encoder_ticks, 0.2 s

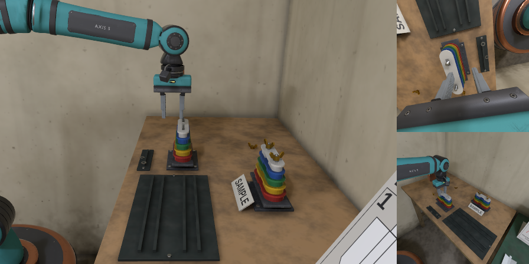R joints -23 -2 102 0 80 -79, 591 219 164, 0 0 -100, -98 -21 0, 42. Camera 830 -779 465, -15 93 -33, 99 17 3
1792,2022,3206,2046,2959,1145,42

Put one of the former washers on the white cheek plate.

1805,1971,3303,2046,2915,1132,26
